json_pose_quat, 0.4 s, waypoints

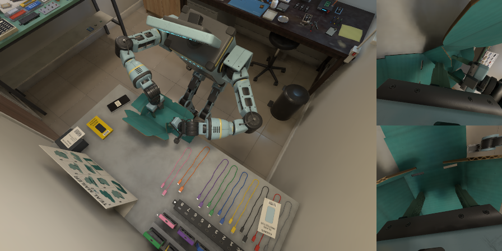R 488 -21 865, 0 1 -100, -100 -5 0, 75. L 528 120 900, 5 -74 -67, 3 -67 74, 0. Base. Camera 840 504 1883, -34 -27 -90, -61 79 -1
{"right": {"position": [0.488, -0.021, 0.865], "rotation": [0.005, -0.724, 0.689, 0.004], "gripper": 0.075}, "left": {"position": [0.528, 0.120, 0.900], "rotation": [0.403, 0.915, 0.025, 0.014], "gripper": 0.000}, "base": [0.000, 0.000, 0.000]}

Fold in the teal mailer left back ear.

{"right": {"position": [0.488, -0.021, 0.855], "rotation": [0.006, -0.724, 0.690, 0.004]}, "left": {"position": [0.543, 0.099, 0.885], "rotation": [0.404, 0.914, 0.025, 0.014]}}
